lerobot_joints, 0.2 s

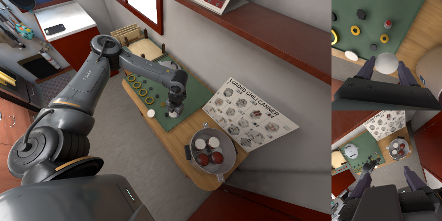R joints 152 2 -137 52 74 111 -53, 450 -13 746, 16 11 -98, -31 -94 -16, 94. L joints 93 44 -111 105 -72 -3 -22, 457 241 146, 0 0 -100, 14 -99 0, 63. Torso joints 767. Base. Head 47 63. Camera 203 46 791, 31 33 -89, 73 -68 0
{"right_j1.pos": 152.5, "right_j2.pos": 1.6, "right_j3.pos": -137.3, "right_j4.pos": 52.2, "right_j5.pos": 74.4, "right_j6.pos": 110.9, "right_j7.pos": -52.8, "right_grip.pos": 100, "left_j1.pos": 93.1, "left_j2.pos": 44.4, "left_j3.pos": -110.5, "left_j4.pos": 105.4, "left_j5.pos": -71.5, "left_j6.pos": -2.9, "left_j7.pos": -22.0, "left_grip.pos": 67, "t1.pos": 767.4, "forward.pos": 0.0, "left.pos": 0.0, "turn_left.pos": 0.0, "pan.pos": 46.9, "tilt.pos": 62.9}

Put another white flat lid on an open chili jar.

{"right_j1.pos": 152.5, "right_j2.pos": 1.6, "right_j3.pos": -137.3, "right_j4.pos": 52.2, "right_j5.pos": 74.5, "right_j6.pos": 110.8, "right_j7.pos": -52.7, "right_grip.pos": 100, "left_j1.pos": 95.6, "left_j2.pos": 37.0, "left_j3.pos": -111.2, "left_j4.pos": 108.2, "left_j5.pos": -71.5, "left_j6.pos": -1.2, "left_j7.pos": -12.1, "left_grip.pos": 57, "t1.pos": 767.7, "forward.pos": 0.0, "left.pos": 0.2, "turn_left.pos": 0.0, "pan.pos": 46.8, "tilt.pos": 62.9}
